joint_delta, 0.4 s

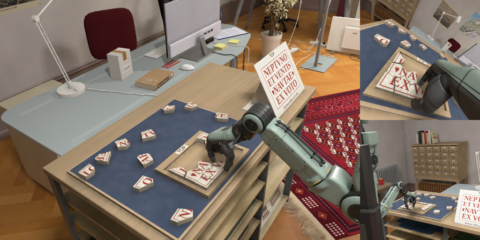R joints 19 -9 132 -8 -87 13, 459 -141 57, 1 1 -100, 83 -56 0, 28, tips 20 24 148, 19 88 150, 8 54 76, -13 51 67. Torso joints 675. Base. Camera 311 681 777, 27 -79 -55, -96 -29 -5

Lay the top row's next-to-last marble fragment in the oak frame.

R500511515500474496501t500499500i500501500m500499512r500497512 B500500500
